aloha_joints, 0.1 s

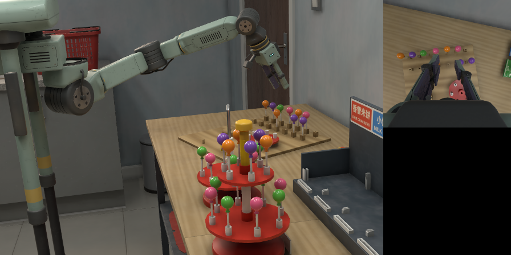R joints -46 99 74 78 105 86 136, 919 92 194, 48 10 -87, 21 -98 0, 34. Torso joints 617. Base. Camera 358 -1520 544, 14 95 -28, 98 -17 -6
[-0.797, 1.726, 1.300, 1.356, 1.836, 1.502, 2.376, 0.28, 0.617, 0.000, 0.000, 0.000]

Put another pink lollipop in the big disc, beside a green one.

[-0.761, 1.702, 1.337, 1.204, 1.869, 1.441, 2.430, 0.28, 0.617, 0.000, 0.000, 0.000]
